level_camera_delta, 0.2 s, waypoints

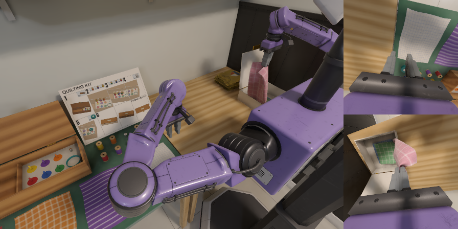R 477 403 831, 5 100 3, -87 6 -49, 2. L -4 537 484, 0 100 0, -84 0 -54, 29. Base. Camera 717, -1 67 74, 100 2 0

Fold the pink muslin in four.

R451504468498500503498 L500500500500500501500 B500500500
